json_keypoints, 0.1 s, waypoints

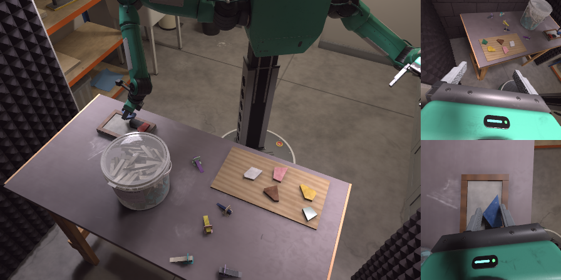R 199 -725 87, -19 -45 -87, -92 39 0, 42. L 555 316 386, 34 -70 -63, -88 -47 5, 110. Base. Camera 1322 -503 1149, -65 10 -76, 15 99 0
{"right": {"points": [222.4, -670.2, 191.8, 227.6, -736.9, 87.4, 170.5, -712.6, 87.5]}, "left": {"points": [515.2, 400.3, 461.3, 498.1, 285.4, 389.7, 612.8, 346.2, 382.9]}, "base": [0.0, 0.0, 0.000]}

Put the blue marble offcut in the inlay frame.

{"right": {"points": [214.5, -694.2, 185.2, 209.8, -760.9, 81.3, 159.1, -731.6, 81.3]}, "left": {"points": [515.6, 400.9, 460.6, 498.6, 286.0, 389.0, 613.3, 346.7, 382.3]}, "base": [0.1, 0.4, 0.001]}
